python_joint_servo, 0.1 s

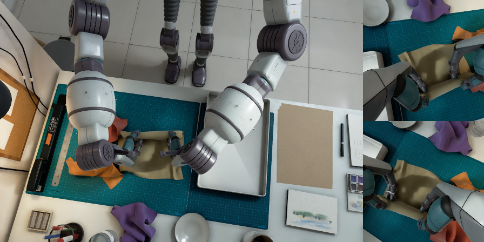R joints 62 12 -33 52 48 -104 24, 717 -111 47, -81 18 -56, 58 8 -81, 20, tips 22 36 153, 30 74 154, 6 80 155. L joints 65 18 -54 62 68 -91 52, 698 18 46, -74 -40 -55, -57 -8 82, 14, tips 21 -40 153, 30 -73 155, 5 -77 155. Torso joints 529. Base. Camera 924 78 1038, -29 -3 -96, -14 99 1
right.servo_j([1.088, 0.213, -0.584, 0.906, 0.836, -1.808, 0.412])
right.gripper.move(0.020)
right.move_thumb(0.022, 0.036, 0.153)
right.move_index(0.030, 0.074, 0.154)
right.move_middle(0.006, 0.080, 0.155)
left.servo_j([1.131, 0.308, -0.943, 1.076, 1.185, -1.594, 0.915])
left.gripper.move(0.014)
left.move_thumb(0.021, -0.040, 0.153)
left.move_index(0.030, -0.073, 0.155)
left.move_middle(0.005, -0.077, 0.155)
torso.move(0.529)
base.move(0.000, 0.000, 0.000)

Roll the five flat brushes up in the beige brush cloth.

right.servo_j([1.088, 0.213, -0.584, 0.905, 0.835, -1.808, 0.412])
right.gripper.move(0.005)
right.move_thumb(0.022, 0.044, 0.152)
right.move_index(0.030, 0.073, 0.154)
right.move_middle(0.006, 0.075, 0.153)
left.servo_j([1.131, 0.308, -0.943, 1.076, 1.184, -1.595, 0.916])
left.gripper.move(0.012)
left.move_thumb(0.022, -0.041, 0.154)
left.move_middle(0.006, -0.074, 0.154)
